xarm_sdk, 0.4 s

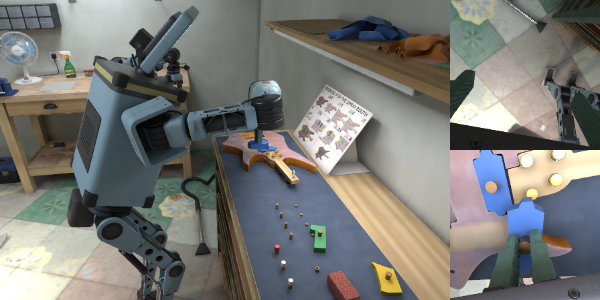R 502 -158 126, 0 -1 -100, -20 -98 1, 13. L 374 415 191, 1 0 -100, -2 -100 0, 110. Base. Camera -233 -1136 711, 45 77 -46, 86 -51 -2
right.set_servo_cartesian([502.4, -157.7, 126.0, 179.4, 0.1, -11.8])
right.set_gripper_position(101)
left.set_servo_cartesian([374.5, 414.8, 190.7, -179.9, -0.6, -1.0])
left.set_gripper_position(850)
base.move(0.0, 0.0, 0.0)

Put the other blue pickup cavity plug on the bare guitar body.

right.set_servo_cartesian([561.7, -79.4, 122.4, 179.6, -0.1, -1.9])
right.set_gripper_position(3)
left.set_servo_cartesian([374.4, 414.9, 190.8, -180.0, -0.6, -1.0])
base.move(0.0, 0.1, 0.0)
